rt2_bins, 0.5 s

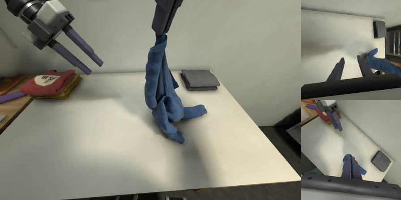R 395 -4 328, 37 23 -90, 66 -74 8, 4. L 495 222 180, 5 -52 -85, 9 -85 52, 50. Base. Head 3 46. Camera 151 4 376, 70 3 -72, 5 -100 0

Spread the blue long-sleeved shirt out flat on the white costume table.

0 131 140 133 106 127 189 243 128 128 128 128 128 128 155 128 128 128 128 128
